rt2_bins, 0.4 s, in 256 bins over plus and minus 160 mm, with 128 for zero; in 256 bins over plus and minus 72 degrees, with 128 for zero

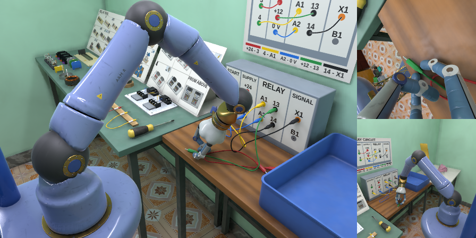R 478 41 18, -18 49 -86, 28 -81 -52, 27, tips 0 28 102, 16 8 146, -16 8 146. Base. Camera -34 -523 582, 53 68 -50, 78 -62 -2

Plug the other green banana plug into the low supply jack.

0 128 128 128 128 128 128 255 128 128 128 114 119 120 142 119 121 128 128 128
